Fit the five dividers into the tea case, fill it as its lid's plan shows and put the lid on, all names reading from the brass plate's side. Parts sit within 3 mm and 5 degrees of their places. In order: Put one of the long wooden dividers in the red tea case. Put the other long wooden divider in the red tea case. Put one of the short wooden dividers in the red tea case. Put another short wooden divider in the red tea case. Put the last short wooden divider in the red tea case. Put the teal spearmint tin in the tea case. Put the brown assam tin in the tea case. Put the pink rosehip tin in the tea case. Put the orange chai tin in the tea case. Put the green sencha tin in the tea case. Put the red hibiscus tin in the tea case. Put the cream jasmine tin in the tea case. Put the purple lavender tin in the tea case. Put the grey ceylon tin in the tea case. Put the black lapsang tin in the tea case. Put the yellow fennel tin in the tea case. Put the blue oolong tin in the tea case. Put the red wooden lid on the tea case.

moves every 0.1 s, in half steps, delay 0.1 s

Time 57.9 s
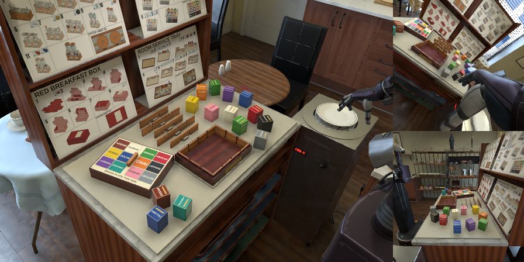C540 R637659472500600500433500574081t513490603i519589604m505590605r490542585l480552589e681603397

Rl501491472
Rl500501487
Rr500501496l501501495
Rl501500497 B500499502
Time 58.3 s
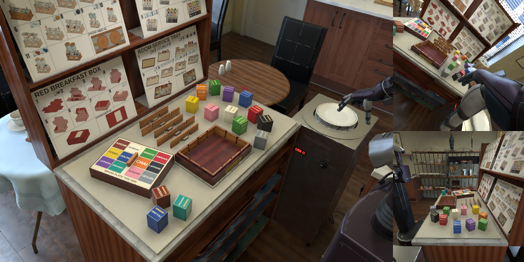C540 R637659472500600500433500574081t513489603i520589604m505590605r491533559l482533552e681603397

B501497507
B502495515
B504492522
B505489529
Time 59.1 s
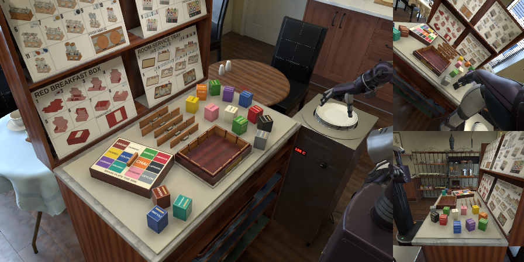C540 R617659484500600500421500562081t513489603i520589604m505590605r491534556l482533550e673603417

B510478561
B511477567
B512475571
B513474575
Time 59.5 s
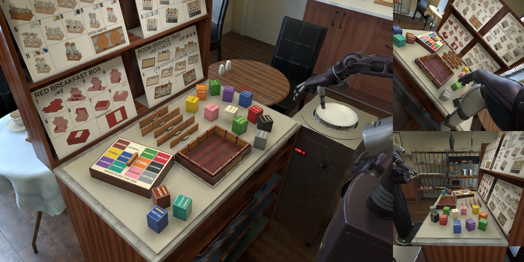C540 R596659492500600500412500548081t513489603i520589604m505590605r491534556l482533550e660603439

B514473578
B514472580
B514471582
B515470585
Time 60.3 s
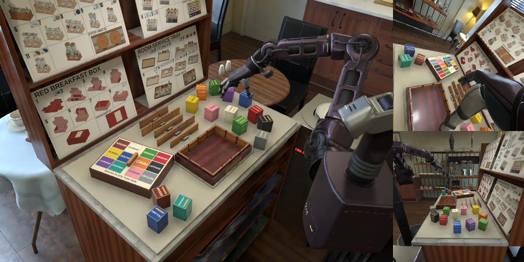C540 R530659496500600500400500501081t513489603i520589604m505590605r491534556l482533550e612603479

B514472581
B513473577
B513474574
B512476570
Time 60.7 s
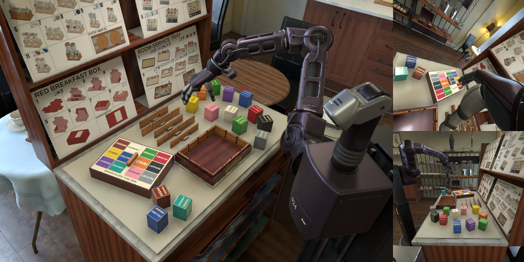C540 R499659485500600500403500477081t513489603i520589604m505590605r491534556l482533550e583603488

B511477566
B510479561
B509480556
B508482549
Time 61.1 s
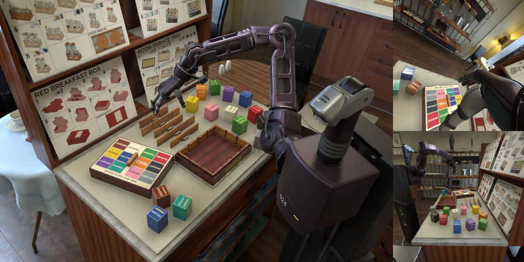C540 R477659472500600500409500458081t513489603i520589604m505590605r491534556l482533550e560603491

B507484543
B506488535
B505490529
B504492522
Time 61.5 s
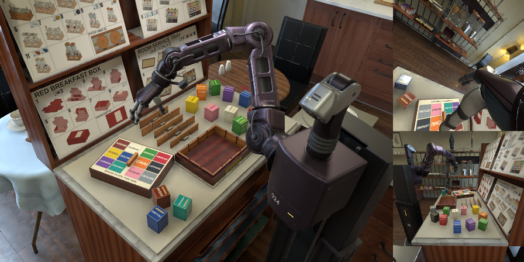C540 R463659460500600500415500447081t513489603i520589604m505590605r491534556l482533550e545603490

B502495515
B501498507
hold
hold
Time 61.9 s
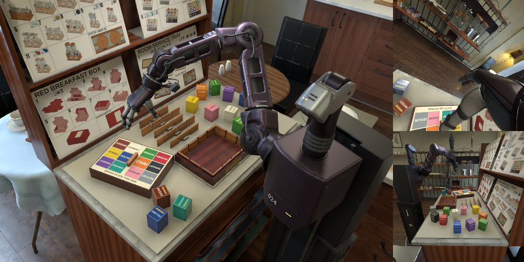C540 R460659458500600500417500445081t513489603i520589604m505590605r491534556l482533550e541603490

hold
hold
R504510513t500502501i500498501m500498500
R509520530500502500500t500512501i500485501m500488500
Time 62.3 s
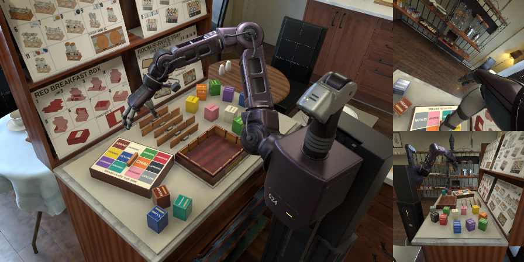C540 R460659458500600500417500445081t513489603i520589604m505590605r491534556l482533550e542604490

R517534553500506500500t500511501i500486501m500488500
R524544571500508500500t500513500i500490500m500488500
R528554584500514500500t500511500i500491500m500488500
R530558591501518499500t500513500i500490500m500488500
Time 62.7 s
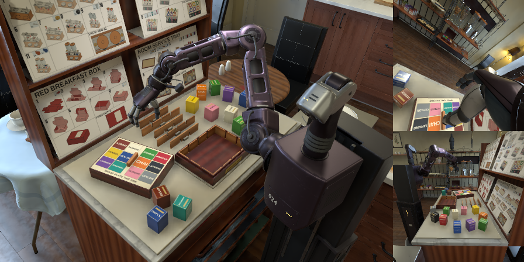C540 R465669473500600499413499450055t513505604i520572606m505573605r491534556l482533550e548609495

R530560594503522500500t500513500i500490500m500488500
R528560592503526500500t500511500i500488500m500488500
R528560592501532499500t500510500i500494500m500489500e522524515
R528558592501536499500t500503500i500493500m500495500e518522513
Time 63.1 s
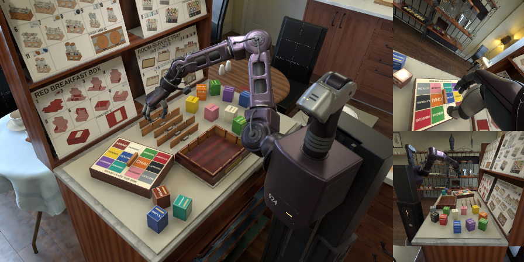C540 R470680491500600499407499464029t513518605i520560606m505560606r491534556l482533550e554615499

R530560594503540500500t500503500m500497500
R530560594503544500500t500503499i500496499m500498499
R528560592501548499500t501511497i499493498m500493498r500500498l500500498e484498498
R528558592501554499500t500503499i500498499m500498499r500500499l500500499e466492497
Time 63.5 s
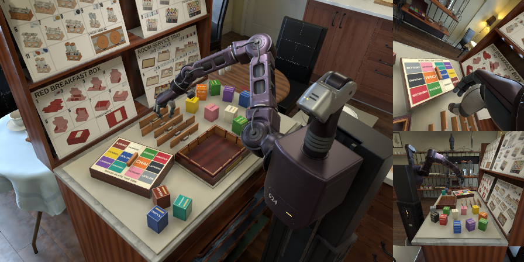C540 R477695514500600499400500498015t513525604i520553605m505553605r491534556l482533550e555617500

R527558594503558500500t500507498i500497499m500497499r500500498l500500499e455492496
R525558592503560500500t499496502i501503501m500503501r500500501l500500501e448502501
R527560591503564500500e441512505
R525560584501562499500i500503501
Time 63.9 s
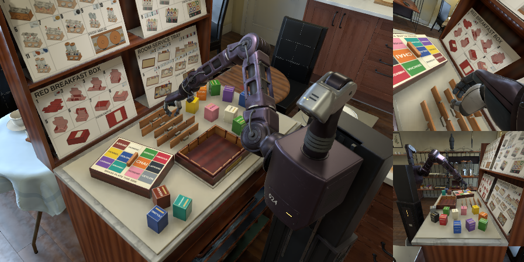C540 R482706531500600499406500534013t513527604i520553605m505553604r491534555l482533549e546618501

R521562568501554499500
R513562548503542500500
R507552527503524500500
R501540507503510500500
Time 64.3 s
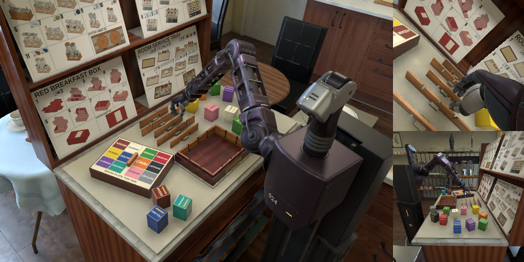C540 R486719545500600499423500564018t512524605i520554605m505554605r491534556l482533550e537625503

R499522499
hold
hold
hold
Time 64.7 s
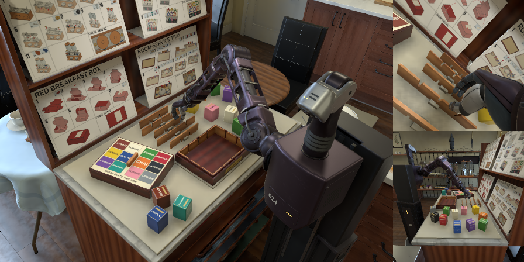C540 R486723545500600500425500566018t512524605i520554605m505554605r491534556l482533550e536627504

hold
hold
R499498493
hold
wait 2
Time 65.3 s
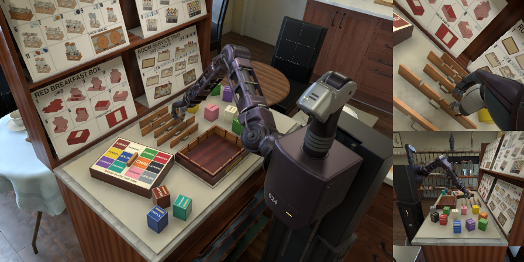C540 R486723545500600500425500566018t512524605i520554605m505554605r491534556l482533550e536627503

R501514499
R503532500500502500500
R503544500
R500546500t500507500i500495500m500496500
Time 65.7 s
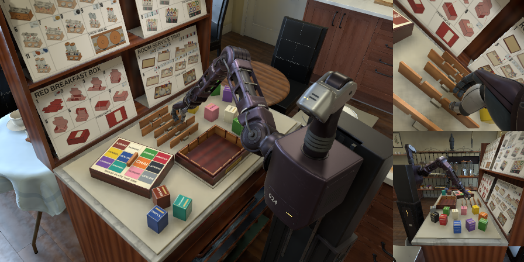C540 R487728545500600500425500566018t512524605i520554605m505554605r491534556l482533550e536632505

R500538497500500500500
R499528496t500507500i500494500m500495500
R499512496t500506500i500494500m500495500
Rt500506500i500494500m500495500
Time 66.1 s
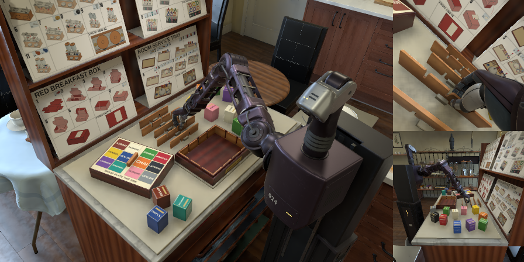C540 R486735545500600500425500566006t512531605i520549606m505550605r491534556l482533550e535637507

Ri500494499m500495500
R500500497t501505498i499497499m500499499
Rt501512496i499495498m500497498r500500499l500500499
Rt502517493i498493497m500495497r500500497l501500498
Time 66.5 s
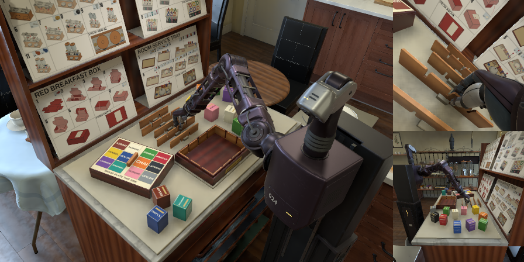C540 R487735545500600500425500566002t512532606i520546606m505547605r491534556l482533550e535637507

Rt502518493i498491497m499494497
Ri498491496l501500498
R500496497m499493496r500500498l501500498
R500482497r500500498
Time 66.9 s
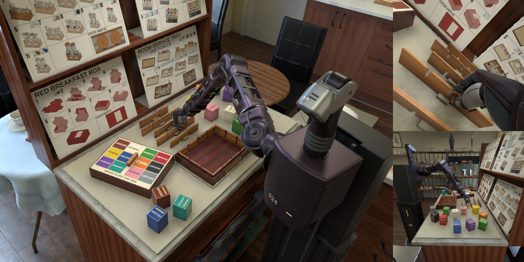C540 R486735545500600500425500566000t512534605i521546606m505547605r492534553l483533547e535637506

R500462497m500493497r500500498l500500498
R501436496500496500500
R503418492500488500500r500500498l500500498
R509422483500468500500
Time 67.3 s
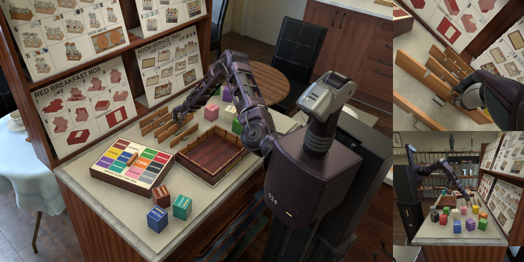C540 R487726545500600500424500565000t512534605i521546605m505547605r492534551l482533545e538628504

R517440475500446500500r500501498l500501498
R525462471499432501500
R526480469499430501500
R525492468499428499500r500501499l500501499
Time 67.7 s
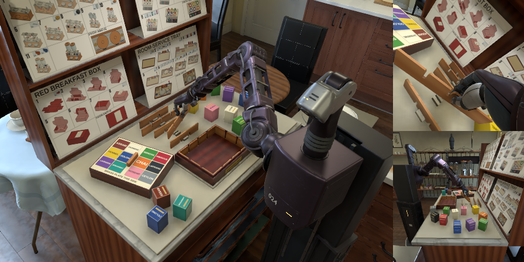C540 R491715540500600500405500531000t512534605i521546605m505547605r492534549l482534543e557629506

R520496466499428499500
R520498466500428500500
R522500468499430501500
R522500468499430501500r500501499
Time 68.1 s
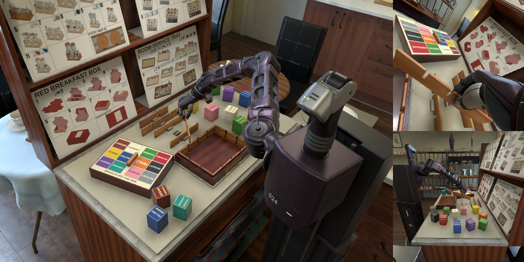C540 R495714534500600500402500480000t512534605i521546605m505547605r492535548l482535543e565639507

R520500466500430500500
R520500466499430499500
R522500468499430499500e480530508
R522500468500430500500e474512505
